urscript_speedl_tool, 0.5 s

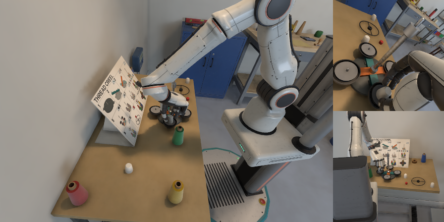R 66 585 614, 3 100 0, 71 -2 70, 32, tips 21 39 177, 33 92 178, 8 93 178, -14 61 81, -32 59 73. Base. Camera 666, 5 66 75, 100 -8 0

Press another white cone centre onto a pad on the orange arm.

speedl(in_tool([-0.009, -0.045, -0.064, 0.00, 0.00, -0.03]), a=5)
rq_move(184)
set_thumb([0.000, 0.002, 0.001])
set_index([0.000, 0.000, 0.000])
set_middle([0.000, -0.002, 0.001])
set_ring([0.000, -0.008, 0.017])
set_little([0.001, -0.003, 0.012])
set_base([0.000, 0.000, 0.000])
